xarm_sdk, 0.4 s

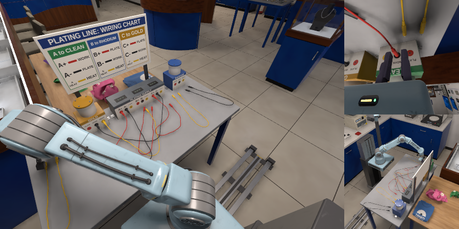R 641 319 88, 27 -2 -96, 4 100 -1, 21. Base. Camera 0 132 714, 52 -45 -72, -65 -76 0
arm.set_servo_cartesian([640.6, 319.4, 88.2, -179.6, 15.5, 178.0])
arm.set_gripper_position(242)
base.move(0.0, 0.0, 0.0)

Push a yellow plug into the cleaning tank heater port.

arm.set_servo_cartesian([630.1, 342.5, 64.8, -179.9, 15.6, 172.0])
arm.set_gripper_position(255)
base.move(0.0, 0.2, 0.0)
